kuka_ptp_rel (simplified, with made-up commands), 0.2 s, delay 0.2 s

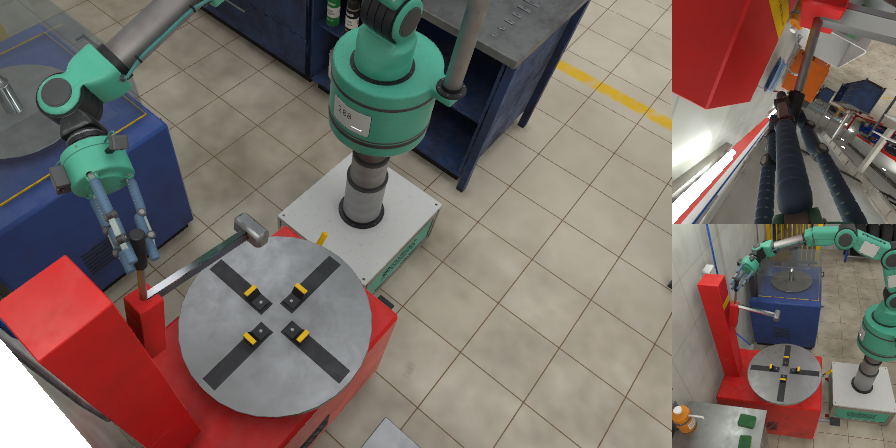R joints 4 22 41 47 79 71 1, 986 208 1426, 32 91 -28, -37 -16 -92, 34. Torso joints 256. Camera 1119 681 2170, -45 -32 -84, -66 75 6

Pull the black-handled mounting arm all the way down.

PTP_REL {A1 0.25, A2 -6.59, A3 6.15, A4 5.09, A5 4.90, A6 -0.27, A7 -13.23}
GRIP(0.0)
